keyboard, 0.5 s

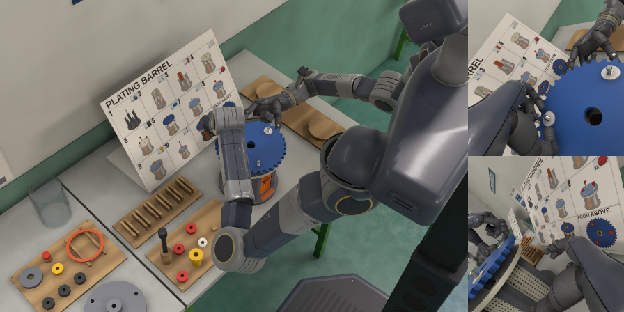R 101 1248 1091, -25 15 -96, -97 0 25, 89, tips 15 -5 124, 24 99 125, 7 98 125, -10 40 66, -21 40 59. L -3 1174 980, -1 100 0, 21 0 -98, 17, tips 17 -24 107, 17 -70 108, 7 -44 73, -10 -42 62, -22 -41 57. Base. Camera 1331, 2 78 62, 100 -2 0

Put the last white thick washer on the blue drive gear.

L> a3 r51 s12 e12 l1 ring 0 0 3 little 0 1 1
